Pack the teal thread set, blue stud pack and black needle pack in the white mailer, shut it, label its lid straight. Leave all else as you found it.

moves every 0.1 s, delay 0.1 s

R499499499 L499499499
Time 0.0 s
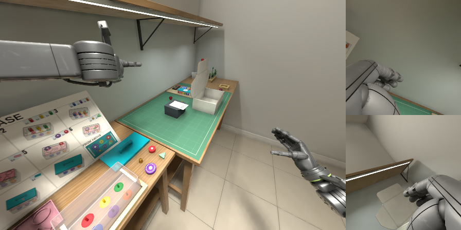C534 R597578325415490551551462577081t513490603i518589604m503590605r489590602l476588586e623588212 L462522364544519587588472461081t513510603i518411604m503411605r489410602l476412586e402507275 E506535

B500498501
B501495504
B503489508
L501500499 B504483511
B505477515
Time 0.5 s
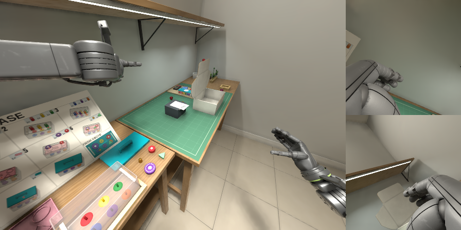C534 R597577325415490551551462577081t513490603i518589604m503590605r489590602l476588586e622588211 L462522364545519587588472461081t513510603i518411604m503411605r489410602l476412586e402507276 E506535

B507472519
B508468522
B509463525
B510458529
B512454532
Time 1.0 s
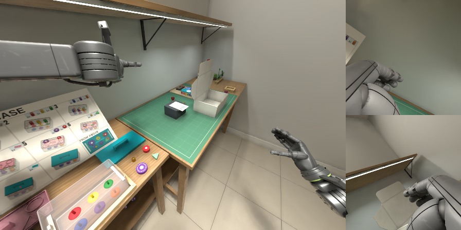C534 R597577325415490551551462577081t513490603i518589604m503590605r489590602l476588586e621588210 L462522364544519587588472461081t513510603i518411604m503411605r489410602l476412586e401507276 E506535

B513450534
B514446537
B515442540
B516439542
B516437543
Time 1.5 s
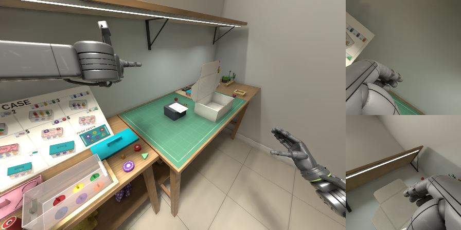C534 R597577325415490551551462577081t513490603i518589604m503590605r489590602l476588586e619588210 L462522364544519587588472461081t513510603i518411604m503411605r489410602l476412586e400507277 E506535

B517435544
B518433546
B519431548
B519430548
B519430548
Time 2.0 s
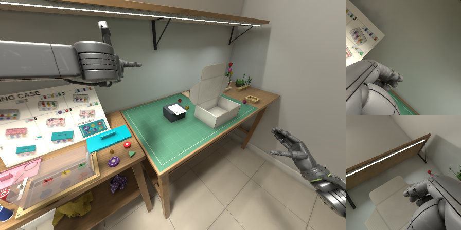C534 R597577325415490551551462577081t513490603i518589604m503590605r489590602l476588586e619588209 L462522364544519587588472461081t513510603i518411604m503411605r489410602l476412586e399507277 E506535

B519430548
R499499499 B519430548
B518431548
B518432547
B518434546
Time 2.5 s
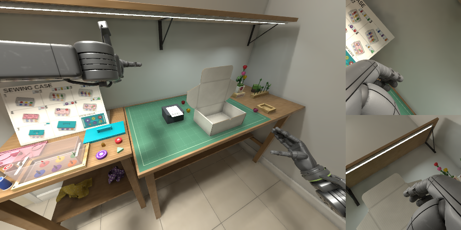C534 R597578325415490551551462577081t513490603i518589604m503590605r489590602l476588586e618588209 L462522364544520587588472461081t513510603i518411604m503411605r489410602l476412586e399507277 E506535

B517436544
B516438542
B515441540
B515444539
B514447536
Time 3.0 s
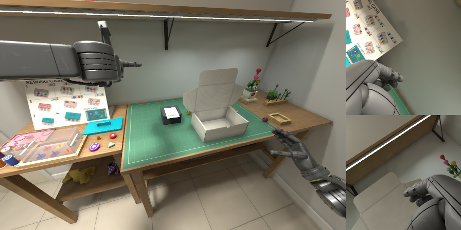C534 R596578325415489551551462577081t513490603i518589604m503590605r489590602l476588586e619588210 L462522364544519587588472461081t513510603i518411604m503411605r489410602l476412586e399508277 E506535

B512451533
B511456530
B510461528
B509465525
B507469521
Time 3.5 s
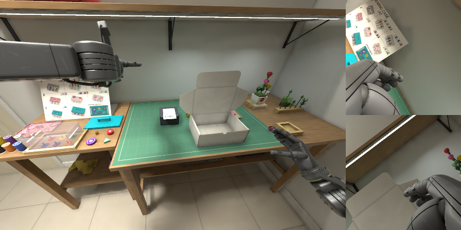C534 R596578325415490551551462577081t513490603i518589604m503590605r489590602l476588586e620588210 L462522364544519587588472461081t513510603i518411604m503411605r489410602l476412586e400508276 E506535

B506475517
B504480513
B503486510
B502491506
hold
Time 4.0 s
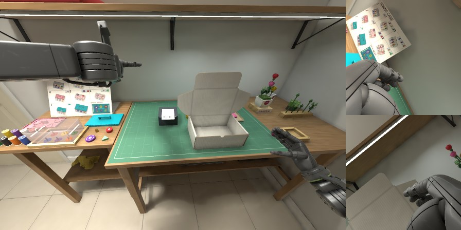C534 R596578325415489551551462577081t513490603i518589604m503590605r489590602l476588586e622588211 L462522363544519587588473461081t513510603i518411604m503411605r489410602l476412586e401508275 E506535

hold
hold
hold
hold
hold
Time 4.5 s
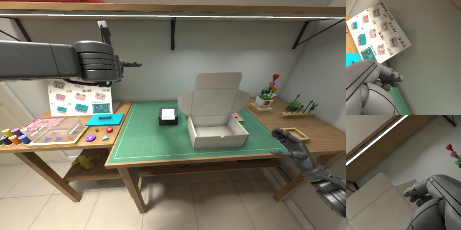C534 R597577325415490551551462577081t513490603i518589604m503590605r489590602l476588586e623588212 L462522364544519587588472461081t513510603i518411604m503411605r489410602l476412586e402507275 E506535

R499497499 L499498499
R499494499e500495500 L499494499e500495500
R499489499e500490501 L499489499e500490500
R500485499e500485501 L499485499e500485501
R500481499e500481501 L499482499e500481501
